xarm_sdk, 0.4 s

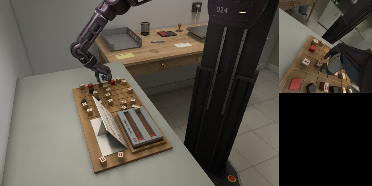R 224 -484 60, 0 -1 -100, -66 75 0, 16, tips 12 20 104, 13 59 105, 5 36 62, -9 34 56, -18 33 50. Base. Camera 874 130 591, -70 -44 -56, -54 84 0
arm.set_servo_cartesian([224.4, -484.3, 60.1, -179.8, -0.2, -138.9])
arm.set_gripper_position(164)
arm.move_thumb(12.3, 19.7, 104.2)
arm.move_index(13.1, 59.4, 105.1)
arm.move_middle(5.2, 36.3, 62.3)
arm.move_ring(-8.7, 33.6, 55.6)
arm.move_little(-18.1, 32.7, 49.9)
base.move(0.0, 0.0, 0.0)

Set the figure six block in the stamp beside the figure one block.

arm.set_servo_cartesian([222.9, -485.6, 37.5, -179.8, -0.2, -139.1])
arm.set_gripper_position(106)
arm.move_thumb(12.3, 23.7, 104.2)
arm.move_index(12.1, 55.4, 105.1)
arm.move_middle(5.2, 36.4, 62.1)
arm.move_ring(-8.7, 33.5, 55.6)
arm.move_little(-17.8, 32.7, 50.0)
base.move(-0.1, -0.1, 0.0)
